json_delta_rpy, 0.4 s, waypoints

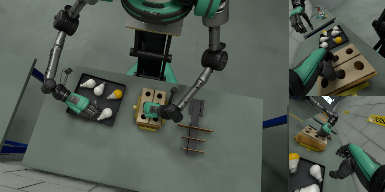R 492 -204 1030, 10 36 -93, 24 89 37, 64, tips 15 7 125, 21 86 126, 4 87 125, -12 87 122, -28 89 109. L 408 66 944, -21 0 -98, 0 100 0, 17, tips 15 -24 124, 15 -67 125, 7 -45 63, -10 -43 55, -22 -42 51. Base. Camera 651 85 1941, -28 -6 -96, -20 98 -1

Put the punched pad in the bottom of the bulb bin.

{"right": {"position": {"x": -0.2, "y": 0.0, "z": 0.3}, "grip": 0.67, "thumb": {"thumb_x": 0.1, "thumb_y": -0.7, "thumb_z": -0.1}, "index": {"index_x": 0.0, "index_y": -0.3, "index_z": -0.1}, "middle": {"middle_x": 0.0, "middle_y": -0.2, "middle_z": 0.0}, "ring": {"ring_x": -0.1, "ring_y": 0.0, "ring_z": 0.0}, "little": {"little_x": 0.1, "little_y": 0.7, "little_z": -0.3}}, "left": {"position": {"x": 0.3, "y": 0.0, "z": -4.3}, "grip": 0.02, "thumb": {"thumb_x": 0.0, "thumb_y": -17.0, "thumb_z": -4.0}, "index": {"index_x": 2.6, "index_y": 16.6, "index_z": -4.8}, "middle": {"middle_x": 0.0, "middle_y": 0.0, "middle_z": 0.3}, "ring": {"ring_x": -0.1, "ring_y": -0.3, "ring_z": -0.2}, "little": {"little_x": 0.4, "little_y": 0.0, "little_z": 0.0}}, "base": {"forward": 0.1, "left": 0.0, "turn_left": 0.0}}
